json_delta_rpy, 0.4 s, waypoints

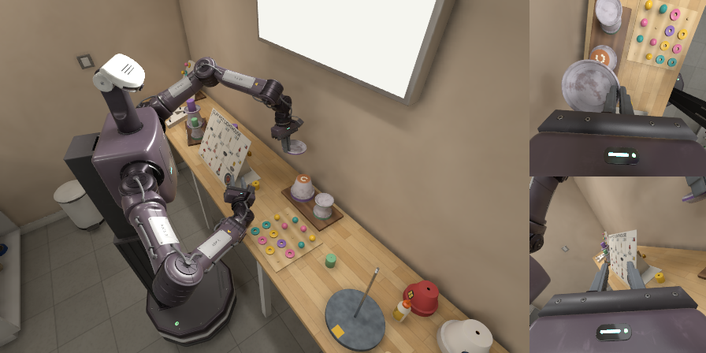R 374 -41 275, 8 100 -3, 90 -9 -42, 33. L 615 61 301, 7 -16 -98, -90 -44 0, 5. Base. Camera 314 -858 1034, 15 72 -68, 97 -24 -4

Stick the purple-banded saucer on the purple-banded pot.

{"right": {"position": {"x": -0.3, "y": 1.3, "z": 0.2}, "rotation": {"roll": -0.1, "pitch": 0.0, "yaw": 0.0}}, "left": {"position": {"x": 26.8, "y": -30.1, "z": -95.2}, "rotation": {"roll": 0.0, "pitch": -0.3, "yaw": -7.8}, "grip": 0.00}}
